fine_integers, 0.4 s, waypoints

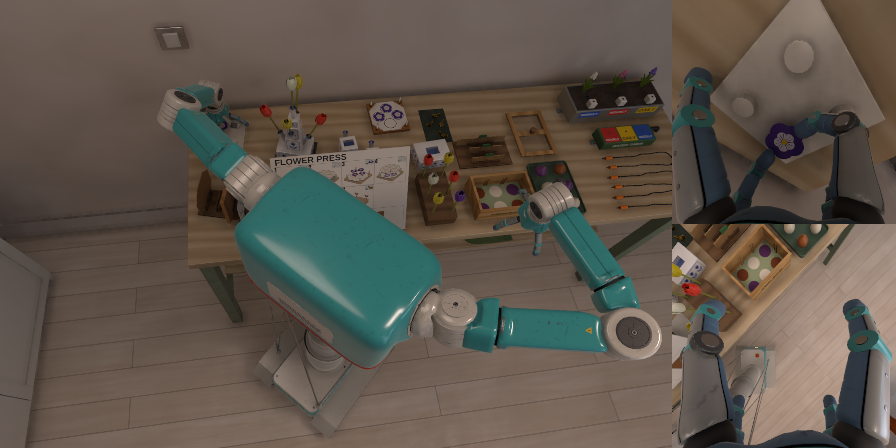R 418 -303 355, 34 -1 -94, -66 -71 -23, 126, tips 0 -80 119, 80 0 119, 0 80 119, -80 0 119. L 298 739 21, 12 10 -99, -75 -64 -16, 33, tips 0 23 111, 89 0 114, 0 -23 111, -90 0 114. Base. Camera -332 -210 1390, 38 25 -89, 62 -79 4
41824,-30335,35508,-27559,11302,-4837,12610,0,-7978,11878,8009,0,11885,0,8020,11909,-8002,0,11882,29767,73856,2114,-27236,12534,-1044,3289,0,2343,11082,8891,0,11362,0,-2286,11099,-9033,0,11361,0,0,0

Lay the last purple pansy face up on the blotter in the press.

41814,-30371,35510,-27555,11301,-4838,12610,0,-7930,11954,8017,0,11878,0,8108,11873,-7981,0,11946,33508,72474,10554,-27859,11469,-994,2888,0,2194,11018,8903,0,11351,0,-2114,11006,-9259,0,11123,-1,0,-2
